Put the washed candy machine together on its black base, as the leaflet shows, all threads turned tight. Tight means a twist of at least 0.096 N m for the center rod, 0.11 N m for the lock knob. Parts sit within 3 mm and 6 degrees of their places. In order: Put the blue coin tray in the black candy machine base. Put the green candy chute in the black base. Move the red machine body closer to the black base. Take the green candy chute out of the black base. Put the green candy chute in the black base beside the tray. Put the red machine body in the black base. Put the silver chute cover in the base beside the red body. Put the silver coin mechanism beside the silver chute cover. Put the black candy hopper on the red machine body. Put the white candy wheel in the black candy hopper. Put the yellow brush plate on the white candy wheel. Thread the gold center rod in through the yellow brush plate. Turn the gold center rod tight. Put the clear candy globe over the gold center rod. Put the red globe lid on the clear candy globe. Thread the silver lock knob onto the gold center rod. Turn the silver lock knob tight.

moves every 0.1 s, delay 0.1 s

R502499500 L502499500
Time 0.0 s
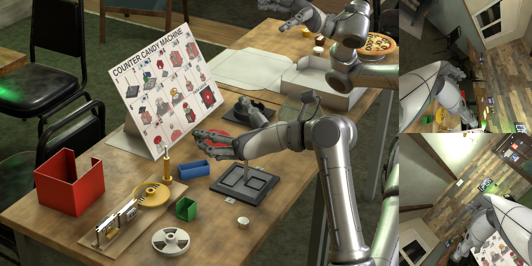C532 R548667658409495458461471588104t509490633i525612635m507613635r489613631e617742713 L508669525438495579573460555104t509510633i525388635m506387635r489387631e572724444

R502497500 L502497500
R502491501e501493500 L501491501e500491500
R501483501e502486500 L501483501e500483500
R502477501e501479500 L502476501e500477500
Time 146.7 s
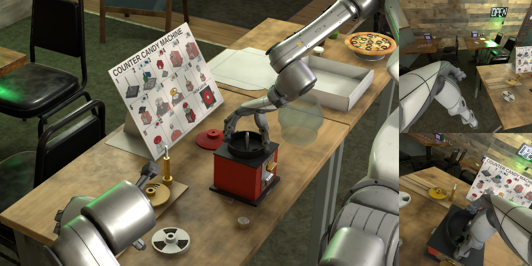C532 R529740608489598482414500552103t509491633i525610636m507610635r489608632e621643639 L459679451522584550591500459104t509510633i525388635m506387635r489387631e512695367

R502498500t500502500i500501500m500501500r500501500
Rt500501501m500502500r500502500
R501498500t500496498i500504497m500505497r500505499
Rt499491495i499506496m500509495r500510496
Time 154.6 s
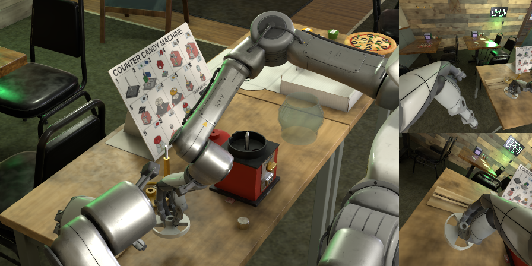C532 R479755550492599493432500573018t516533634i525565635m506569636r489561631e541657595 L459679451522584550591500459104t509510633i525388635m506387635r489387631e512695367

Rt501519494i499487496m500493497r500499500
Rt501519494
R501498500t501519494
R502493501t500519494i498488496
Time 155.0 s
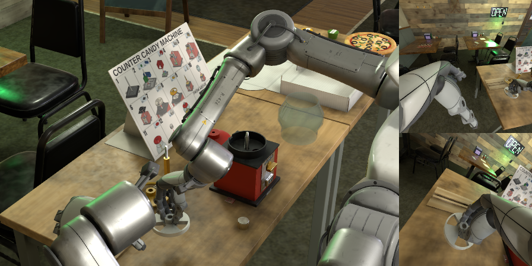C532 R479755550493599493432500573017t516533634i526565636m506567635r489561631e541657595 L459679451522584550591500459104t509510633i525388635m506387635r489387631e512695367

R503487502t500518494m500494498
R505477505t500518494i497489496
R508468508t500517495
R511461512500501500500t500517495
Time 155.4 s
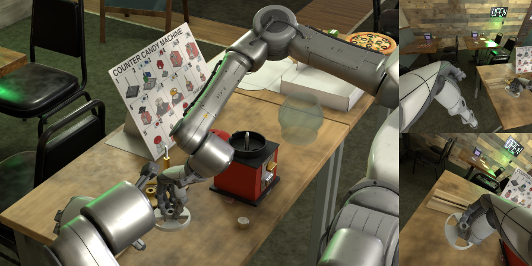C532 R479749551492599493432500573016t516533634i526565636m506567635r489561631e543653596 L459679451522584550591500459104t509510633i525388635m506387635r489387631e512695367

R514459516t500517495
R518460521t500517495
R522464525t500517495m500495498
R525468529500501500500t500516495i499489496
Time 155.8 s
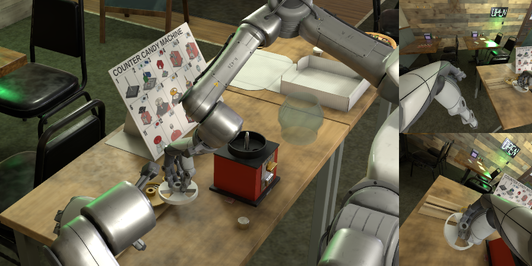C532 R485733557492599493432500574017t516533634i525565636m506567635r489561631e552641604 L459679451522584550591500459104t509510633i525388635m506387635r489387631e512695367

R527472533501502500500t500516495e535479522
R530477536t500516495i499490497e538482523
R532481537501501499500t499516495i498490497
R533487538t499516495
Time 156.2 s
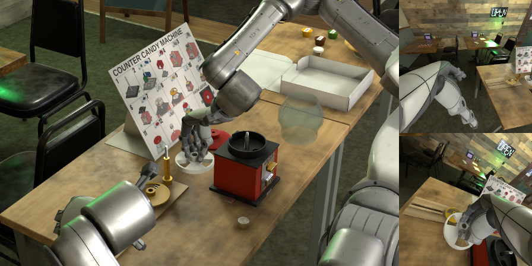C532 R496721571491599494433499575017t516533634i526565635m506567635r489561631e568632615 L459679451522584550591500459104t509510633i525388635m506387635r489387631e512695367

R533492538500502499500t499516495
R533495537t499516495
R534497537501502500500t499516495
R535499537t499515495e545500516
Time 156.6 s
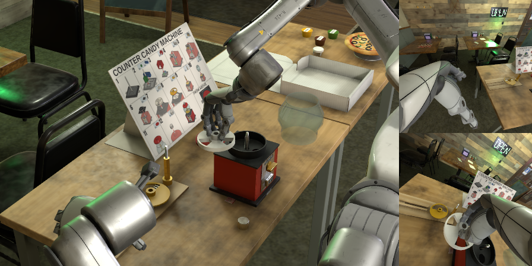C532 R509717587492599494435499576017t516533634i525565636m506567635r489561631e588630626 L459679451522584550591500459104t509510633i525388635m506387635r489387631e512695367

R535500536501501499500t499515495
R531502533t499515495
R527505529501501500500t499516495
R521509522t499516495i498489496
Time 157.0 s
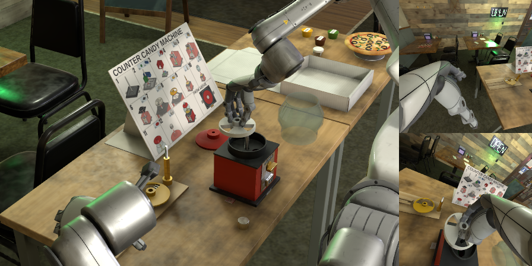C532 R523717603492600495436498577017t516533634i525565636m506567635r489561631e608631633 L459679451522584550591500459104t509510633i525388635m506387635r489387631e512695367

R515511514500501500500t499516495
R508510507t499516495
R503508503t499516495
R501505500t499516495
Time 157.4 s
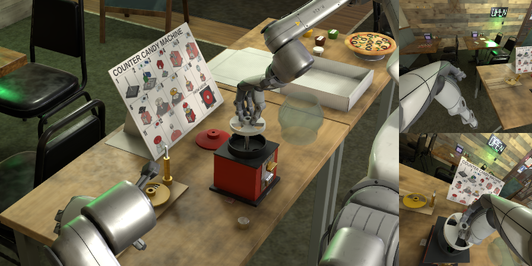C532 R529721610491600496437498577017t516533634i525565636m506567635r489561631e616635636 L459679451522584550591500459104t509510633i525388635m506387635r489387631e512695367

R501501500t499516495
Rt499517495
Rt499516495
Rt499516495
R501499500500501500500t499516495m501495498
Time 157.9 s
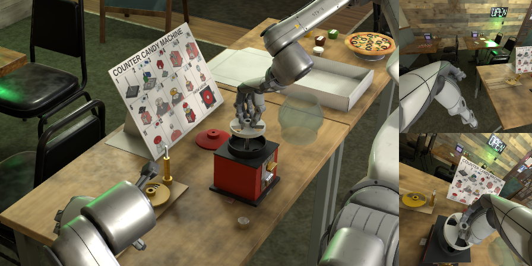C532 R529723610491600496437498578017t516533634i525565636m506567635r489561631e616636636 L459679451522584550591500459104t509510633i525388635m506387635r489387631e512695367

R501500500t498516495
R502500500500502501500t498516495
R502501500500502501500t498516495
R502502500500502501500t498516495
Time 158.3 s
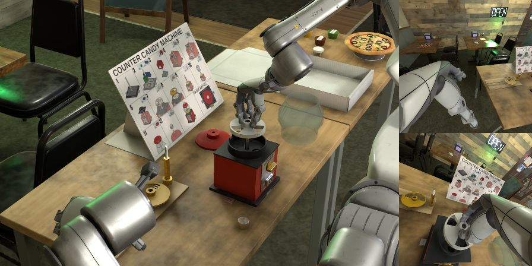C532 R529723610491600496438498579017t516533634i525565636m507567635r489561631e615636636 L459679451522584550591500459104t509510633i525388635m506387635r489387631e512695367

R501504500t498516495
R501506500t498516495
R502508501t498516495
R502509501t498516495
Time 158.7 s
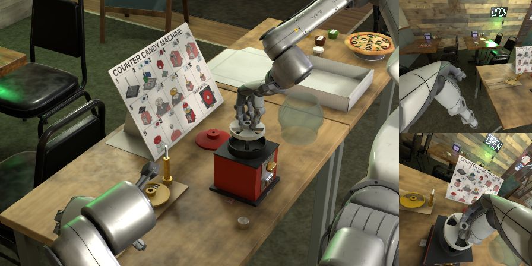C532 R529725610490599496440497580017t516533634i525565636m507567635r489561631e614636636 L459679451522584550591500459104t509510633i525388635m506387635r489387631e512695367

R501509500t498516495e492502500
R501511500t498516495
R502512500t498516495
R502514500t498516495
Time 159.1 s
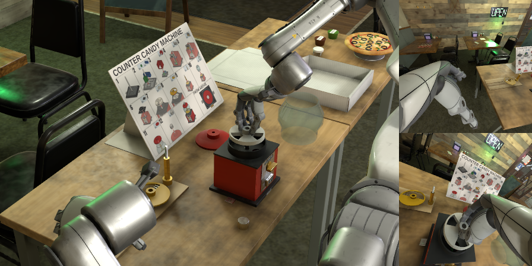C532 R529729610490599496440497580017t516533634i525565636m507567635r489561631e612638636 L459679451522584550591500459104t509510633i525388635m506387635r489387631e512695367

R501513500t498516495
R501511500t498516495
R501509500t498516495
R502508500t498516495
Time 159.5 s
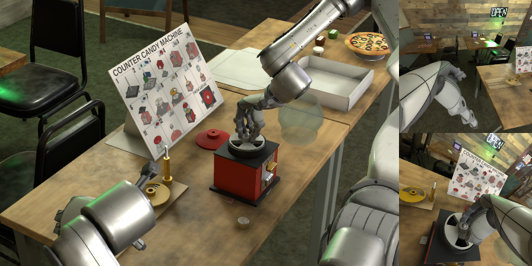C532 R529735610490599496440497580017t516533634i525565636m507567635r489561631e609641637 L459679451522584550591500459104t509510633i525388635m506387635r489387631e512695367

R502507501t498516495
R501505500t498516495
R501503500t498516495
Rt498516495
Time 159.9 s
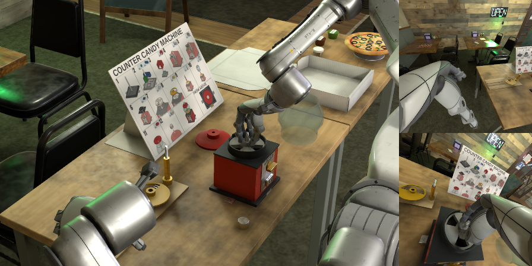C532 R529739610490599496440497580017t516533634i525565636m507567635r489561631e607643638 L459679451522584550591500459104t509510633i525388635m506387635r489387631e512695367

Rt498516495
Rt498517495i498489496
Rt498517495
Rt499513497i498491497m500496499
Rt499504499i499497499m500499500
Rt500499500i500501500m500501500
R501499500r500501500
R501498500t500499500i500501500m500501500r500502500
Rm500501500
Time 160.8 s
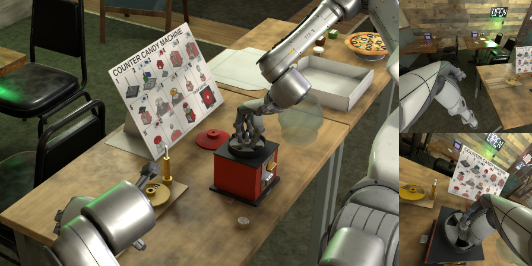C532 R529739610490599496440497580020t515531634i526567636m507568635r489561631e607643638 L459679451522584550591500459104t509510633i525388635m506387635r489387631e512695367

R502498500t500497500i500503500m500503500r500504500
R502498500t499493500i500509500m500508500r500509500
R501496500t498491500i500512500m500510500r500509500
R501492501r500513500
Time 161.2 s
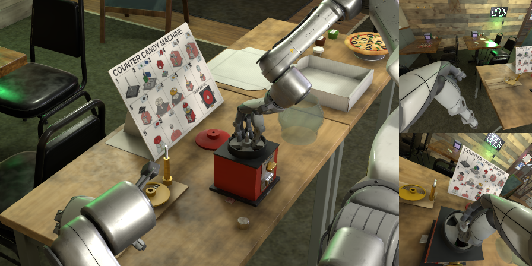C532 R529738610490599496440497580031t515526634i526573636m507574635r489568631e608643638 L459679451522584550591500459104t509510633i525388635m506387635r489387631e512695367

R501485501t500497500r500511500
R502476500i499501500e508487495
R502470500e511483494
R501474500
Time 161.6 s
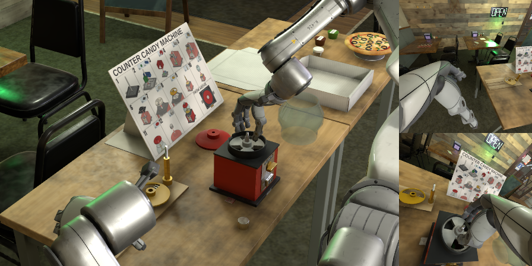C532 R529730610490599496440497580042t514522634i525580636m507579635r489580631e611639637 L459679451522584550591500459104t509510633i525388635m506387635r489387631e512695367

R501483500
R501492501
hold
hold
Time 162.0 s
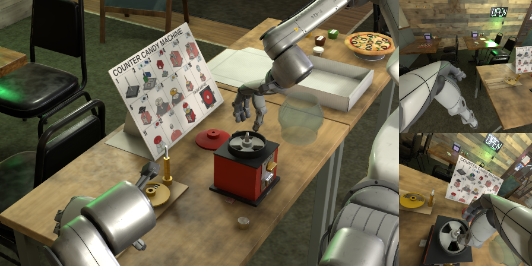C532 R529724610490599496440497580042t514522634i525580636m507579635r489580631e614635636 L459679451522584550591500459104t509510633i525388635m506387635r489387631e512695367

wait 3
R498499499t500498500i500502500m499502500r500502500
R492499498500499500500
R483500495
R474500493500499499500m500501500
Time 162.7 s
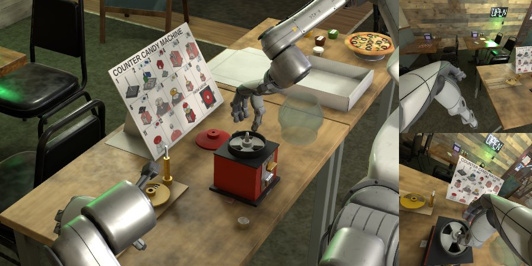C532 R527724609490599496439497579044t514521634i525581636m506581635r489582631e612635635 L459679451522584550591500459104t509510633i525388635m506387635r489387631e512695367

R465499491500498499500
R459499490
R456500489500498500500
R455501488501498499500
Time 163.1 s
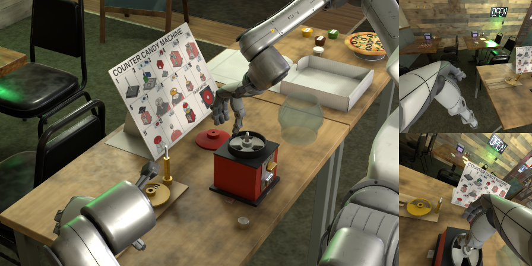C532 R513724606492600496438498578045t514520634i525581636m506582636r489582631e598636632 L459679451522584550591500459104t509510633i525388635m506387635r489387631e512695367

R455502488501498499500e457505484
R455505489500498500500e459507483
R456509489500498500500
R458513489500498500500
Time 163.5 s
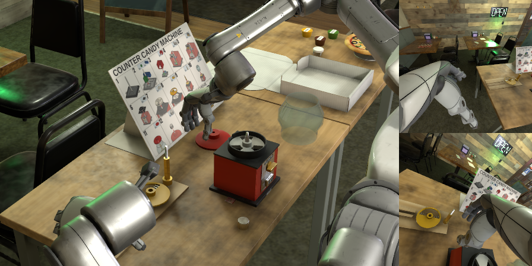C532 R493726600495600496435499576045t514520634i525581636m506582636r489582631e579638625 L459679451522584550591500459104t509510633i525388635m506387635r489387631e512695367

R460518490500498501500
R462522491500498501500
R467528492
R473531493501499501500
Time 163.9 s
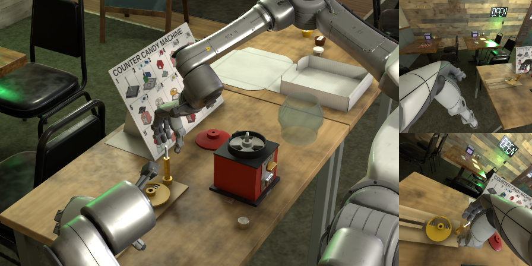C532 R475733595496600496433501574045t514520634i525581636m506582636r489582631e564646618 L459679451522584550591500459104t509510633i525388635m506387635r489387631e512695367

R480531495501499501500
R486529497500499501500
R493521499
R498514501
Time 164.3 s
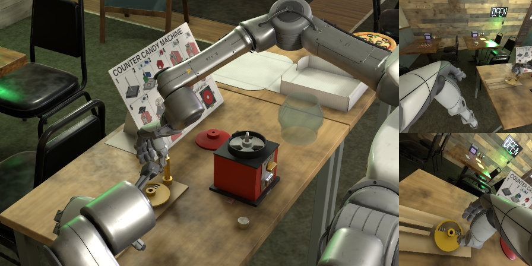C532 R465747592497600496432501573045t514520634i525581636m506582636r489582631e554657612 L459679451522584550591500459104t509510633i525388635m506387635r489387631e512695367

R500506500
hold
hold
hold
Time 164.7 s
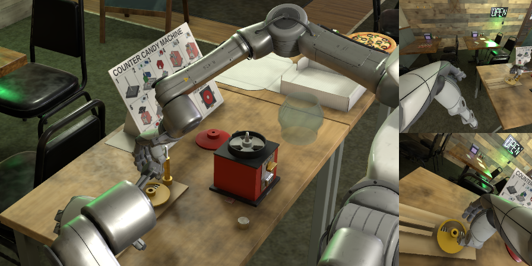C532 R464751592496600496432500573045t514520634i525581636m506582636r489582631e553660611 L459679451522584550591500459104t509510633i525388635m506387635r489387631e512695367

R501502501
R501507501
R502514501
R502519501501500500500
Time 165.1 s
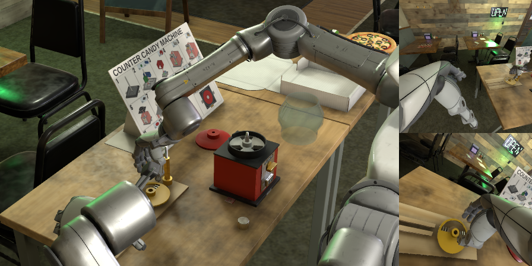C532 R464753592496600496432500573045t514520634i525581636m506582636r489582631e552661611 L459679451522584550591500459104t509510633i525388635m506387635r489387631e512695367

R502522501
R502523500
R501519500
R501515500
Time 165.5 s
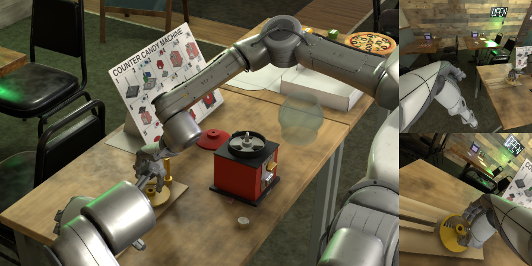C532 R464763593497600497432500573045t514520634i525581636m506582636r489582631e550666610 L459679451522584550591500459104t509510633i525388635m506387635r489387631e512695367

R501510500
R502505500
hold
R502500501
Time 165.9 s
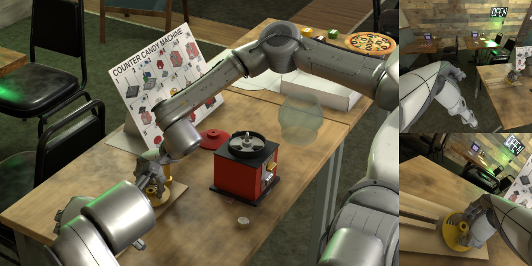C532 R464767592496600497432500573045t514520634i525581636m506582636r489582631e550670610 L459679451522584550591500459104t509510633i525388635m506387635r489387631e512695367

R501499501
hold
R501499500t500502500i500497500m500498500r500498500
Rt501505500i500493500m500494500r500495500
Rt501508500i500490500m500491500r500491500
Rt502510501i500489500m500490500r500490500
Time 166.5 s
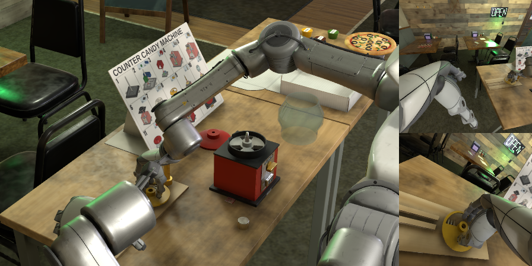C532 R464767593496600497432500573038t514523634i525577636m506578636r489579631e550670610 L459679451522584550591500459104t509510633i525388635m506387635r489387631e512695367

Rt502510500i500493499m500489499r500489500
Rt501509500i500493500m500494500r500495500
Rt501504500m500495500r500495500
Rt500506498i500495499m500499499r500495500
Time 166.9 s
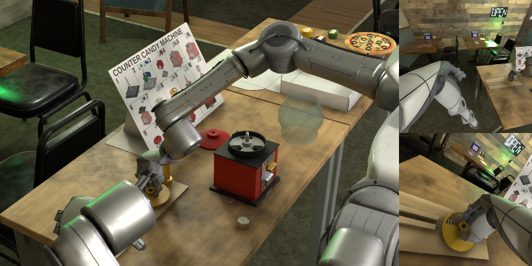C532 R464767593496600497432500573020t515532635i525569636m506568635r489568631e550670610 L459679451522584550591500459104t509510633i525388635m506387635r489387631e512695367

Rt501513496i499492497m500497498
Rt501515495i499492497
Rt501515496i499491497m500495499
R501497500t501514496i498490497r500498500
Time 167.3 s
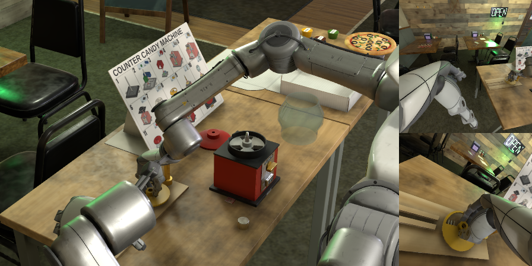C532 R464767593496600497432500573018t516533634i525567636m506568635r489563631e550670610 L459679451522584550591500459104t509510633i525388635m506387635r489387631e512695367

R502493500t501514496i498489497
R502487500t501514496i498490497m500495498
R501480500t501513496
R501473500t501512496i499491497m500496498
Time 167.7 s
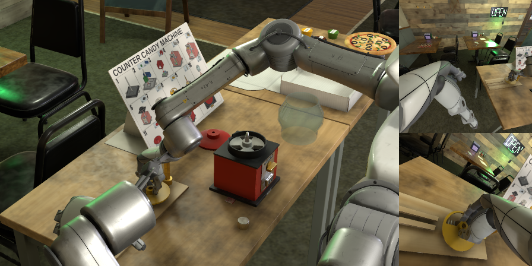C532 R464764593496600497432500573017t516533634i525567636m506567636r489562631e550668610 L459679451522584550591500459104t509510633i525388635m506387635r489387631e512695367

R501470500t501512496
R501475500t501512497
R502483500t501513497
R502491500t501514497
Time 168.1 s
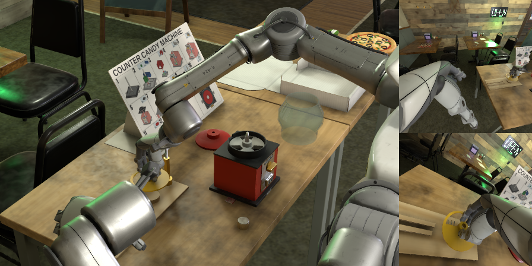C532 R464753593496600497432499573017t516533634i525566636m506567635r489562631e552661611 L459679451522584550591500459104t509510633i525388635m506387635r489387631e512695367

Rt501514496
Rt501513496
Rt501512497
R501498500t501511497m500497499
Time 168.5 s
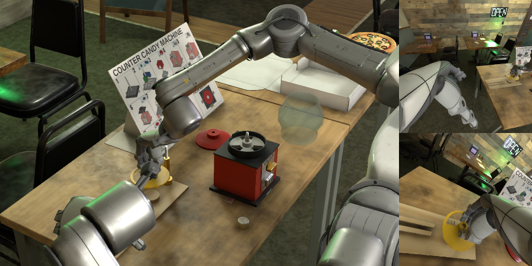C532 R464751593496600497432500573017t516533634i525567636m506567635r489562631e553660612 L459679451522584550591500459104t509510633i525388635m506387635r489387631e512695367

R501493501t501511497
R501485501t501512497i499492498
R502473500t501512497
R502463500t501511497
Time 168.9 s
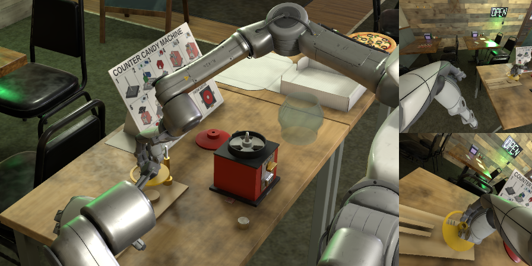C532 R464749593496600497432500573018t516533634i525567636m506567635r489562631e553658612 L459679451522584550591500459104t509510633i525388635m506387635r489387631e512695367

R502454500t501511497e507475499
R503450500t501510497e509473499
R507453501t501511497i498492497e512476502
R514461504t501512497i498491497e516479506
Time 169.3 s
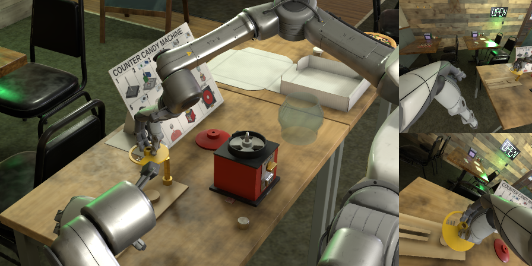C532 R464730593496600497432499573018t516533634i526567636m506567635r489562631e557647612 L459679451522584550591500459104t509510633i525388635m506387635r489387631e512695367

R525474507t501514496m500496499
R535485509499501500500t501516495i498490496
R544493512t501516495m500496498
R549497513t501515495
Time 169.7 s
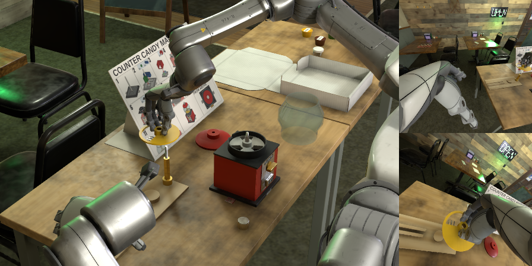C532 R476718596495600497432499574017t516533634i525567635m506567635r489562631e571638620 L459679451522584550591500459104t509510633i525388635m506387635r489387631e512695367

R551500513500501499500t501516495i498489496m500495498
R551501513t501518494i498487496
R551501513499501499500t502520494m500494498
R551500513499501499500t502520494i498486496
